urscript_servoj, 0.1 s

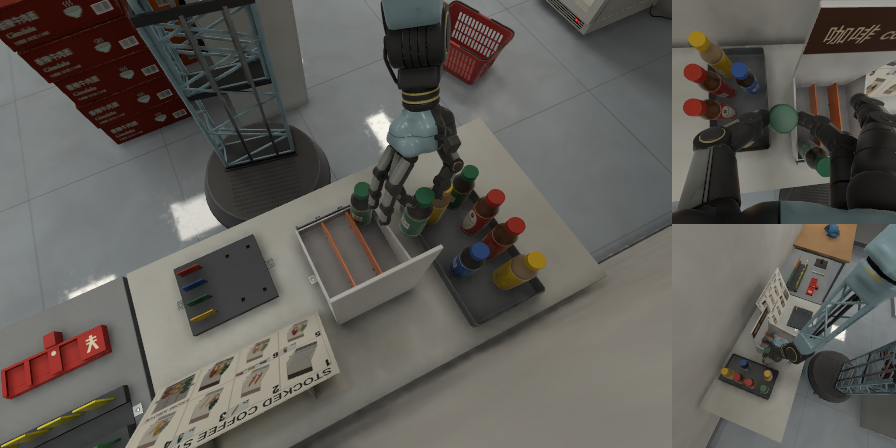R joints -37 53 5 111 67 -26 54, 649 399 294, 53 1 -85, 8 -100 3, 31, tips 0 -29 175, 30 94 176, 0 26 177, -30 95 176. Torso joints 813. Base. Camera 913 184 902, -38 5 -93, 24 97 -4
servoj([-0.6520, 0.9259, 0.0937, 1.9382, 1.1693, -0.4465, 0.9441])
rq_move(203)
set_thumb([0.000, -0.029, 0.175])
set_index([0.030, 0.094, 0.176])
set_middle([0.000, 0.026, 0.177])
set_ring([-0.030, 0.095, 0.176])
set_torso([0.813])
set_base([0.000, 0.000, 0.0000])

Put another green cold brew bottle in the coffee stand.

servoj([-0.5392, 0.8795, 0.1555, 2.0345, 0.9017, -0.4517, 1.0048])
rq_move(228)
set_thumb([0.000, -0.010, 0.168])
set_index([0.030, 0.095, 0.176])
set_middle([0.000, -0.004, 0.165])
set_ring([-0.030, 0.094, 0.176])
set_base([0.000, 0.000, 0.0002])
